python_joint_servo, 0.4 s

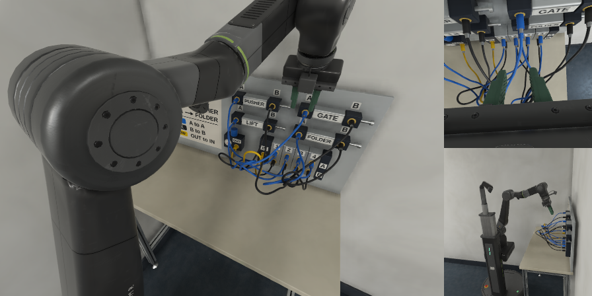R joints 102 29 40 5 88 -11, -109 -587 1208, 0 -38 -92, -100 -1 0, 32. Torso joints 361. Base. Head -63 37. Camera -132 -80 1417, 36 -71 -60, -89 -45 0
arm.servo_j([1.773, 0.511, 0.702, 0.080, 1.542, -0.197])
arm.gripper.move(0.032)
torso.move(0.361)
base.move(0.000, 0.000, 0.000)
head.move(-1.101, 0.648)

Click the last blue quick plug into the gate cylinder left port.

arm.servo_j([1.768, 0.321, 0.911, 0.055, 1.622, -0.190])
head.move(-1.098, 0.648)
